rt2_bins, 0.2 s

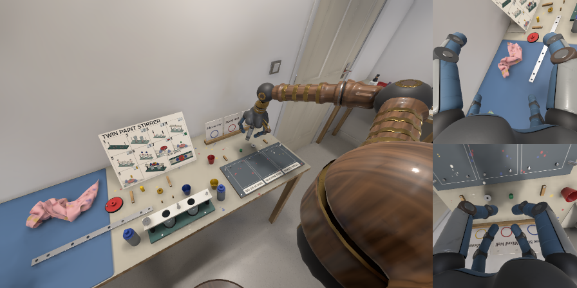R 669 -569 161, 22 -1 -98, 77 62 16, 49, tips 0 -34 179, 35 0 179, 0 35 179, -35 0 179. L 556 535 311, 66 -53 -54, -56 -82 12, 195, tips 0 110 179, 110 0 179, 0 -110 179, -110 0 179. Base. Camera 107 -40 771, 64 -35 -68, -48 -88 0

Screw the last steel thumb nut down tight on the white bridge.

0 138 97 108 128 145 138 191 128 128 128 128 128 128 128 128 128 128 128 128 128 128 128 128 128 128 0 128 128 128 128 128 128 128 128 128 128 128 128 128 128 128
